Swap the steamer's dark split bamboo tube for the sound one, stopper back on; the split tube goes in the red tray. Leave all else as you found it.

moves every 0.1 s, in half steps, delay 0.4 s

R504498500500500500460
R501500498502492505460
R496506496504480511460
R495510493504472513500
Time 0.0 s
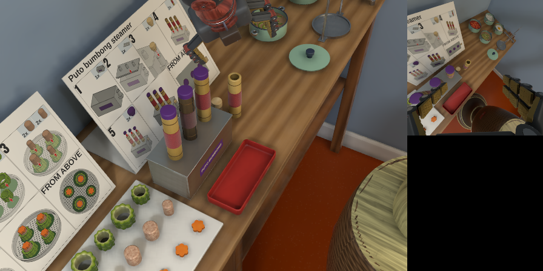C550 R505651433519584551591466522132e584552367

R493512492504468518500
R493514492504466518460
R491514491504466518460
R489516490504466518460
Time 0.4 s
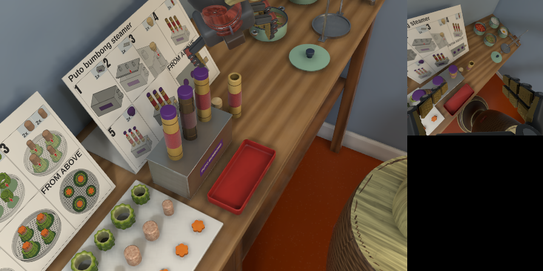C550 R504652432512584553591469528131e588552366

R489516490504466518460
R489516490504466518460
R490516488502466519468
R490516488502466519500
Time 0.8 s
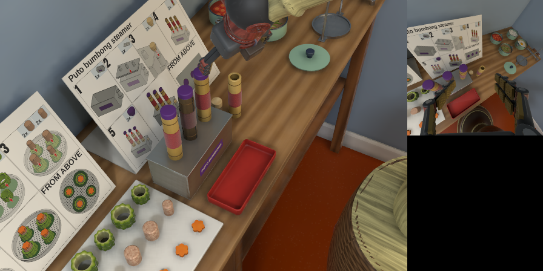C550 R502657430485582556583480552096e599552362

R490518488502466519500
R489520486502466519500
R487520487502466519500
R488522487500468518500
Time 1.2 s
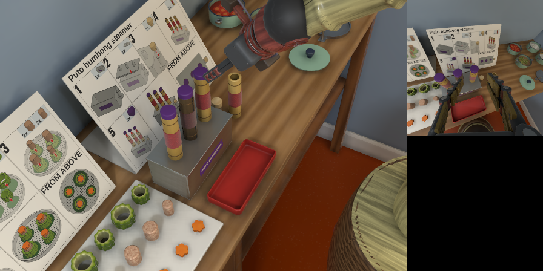C550 R499661428461577551569489571059e608554359

R490522488498470517500
R494514490498480513500
hold
R503496499499498502500
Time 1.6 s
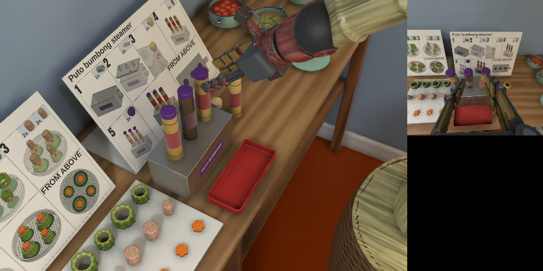C550 R495666425439569539550496586050e610555356

hold
hold
hold
hold
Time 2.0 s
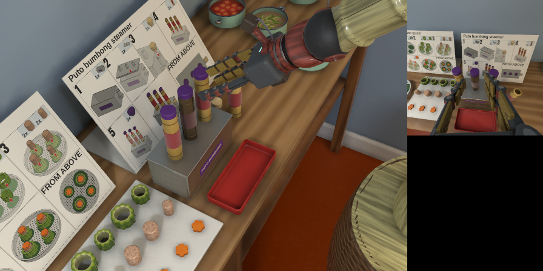C550 R494668423431565531540500592050e606554357

R504496500
R506494501
hold
R506498501
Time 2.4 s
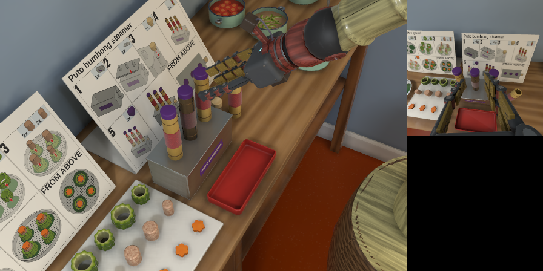C550 R494668423430565530540500592050e605553357

hold
hold
R483506507
R463518515
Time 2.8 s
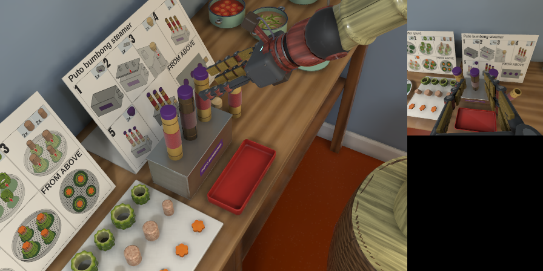C550 R494668423430565530540500592050e606553357

R453526519
R455524518
R462520517
R471514512
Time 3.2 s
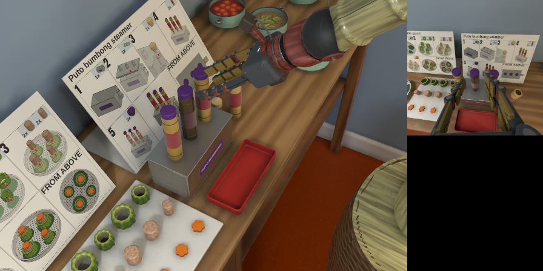C550 R492669424430565530540500592050e604554358

R485506508
hold
hold
hold
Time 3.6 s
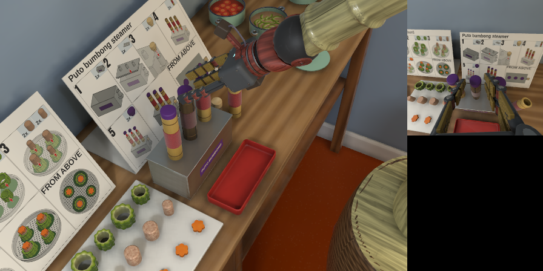C550 R482676428431566530540500592050e595559364

R503498499500500500476
hold
hold
hold
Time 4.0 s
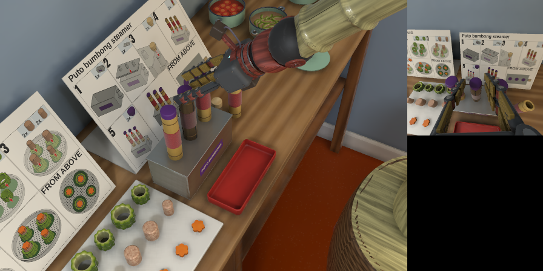C550 R480676429431565530540500592050e593560366

hold
hold
hold
hold
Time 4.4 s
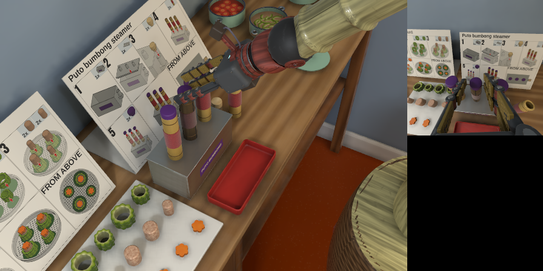C550 R480676429431565530540500592042e593560366

R504494502
R504482502500500500490
R504472500
R519472498
R538482497
